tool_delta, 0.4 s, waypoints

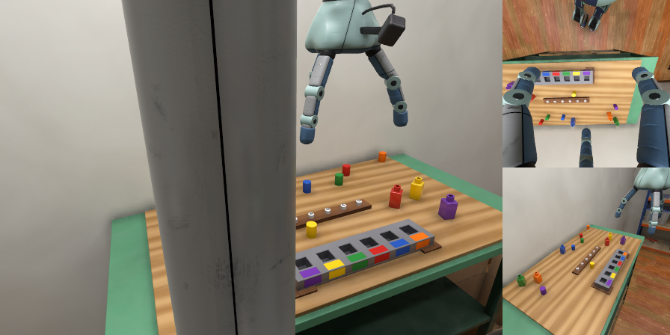R 117 132 443, 0 100 0, -98 0 20, 142, tips 0 -82 147, 71 41 147, -71 41 147. Base. Camera 1376, -3 42 91, 100 6 0

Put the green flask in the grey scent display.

R500501500 B515553631
